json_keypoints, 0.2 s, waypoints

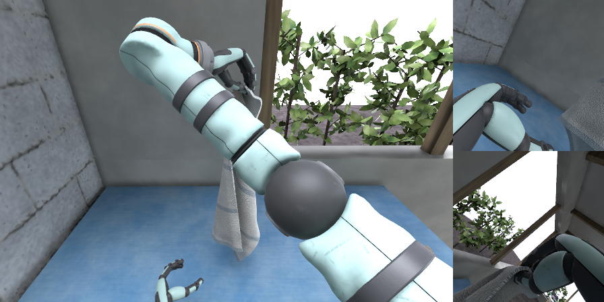R 567 -42 1404, 33 -56 -76, 45 -61 65, 0, tips 15 32 104, 18 43 104, 3 38 105. L 441 95 976, 74 -62 -27, -65 -76 0, 60, tips 13 -3 105, 18 -76 105, 3 -76 105. Base. Head 0 26. Camera 106 1 1500, 88 0 -47, 0 -100 0
{"right": {"points": [527.0, 25.2, 1495.6, 562.1, -35.9, 1398.0, 571.2, -48.2, 1411.0], "thumb": [15.2, 32.1, 104.2], "index": [17.6, 43.5, 104.3], "middle": [3.5, 38.2, 104.9]}, "left": {"points": [352.7, 169.5, 1009.0, 415.2, 64.4, 976.5, 466.7, 125.4, 976.3], "thumb": [12.8, -3.3, 105.0], "index": [18.0, -75.7, 105.4], "middle": [3.2, -75.8, 105.3]}, "base": [0.0, 0.0, 0.000], "head": [0.002, 0.449]}

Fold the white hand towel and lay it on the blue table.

{"right": {"points": [524.1, 22.6, 1495.5, 560.8, -36.4, 1397.1, 569.2, -49.2, 1409.9], "thumb": [19.8, 71.9, 78.0], "index": [15.5, 19.3, 89.2], "middle": [4.8, 24.7, 95.8]}, "left": {"points": [352.7, 169.5, 1009.0, 415.0, 64.2, 976.5, 466.8, 125.6, 976.3], "thumb": [12.9, -3.8, 105.0], "index": [18.0, -76.0, 105.4], "middle": [3.2, -76.0, 105.3]}, "base": [0.0, -0.1, 0.000]}
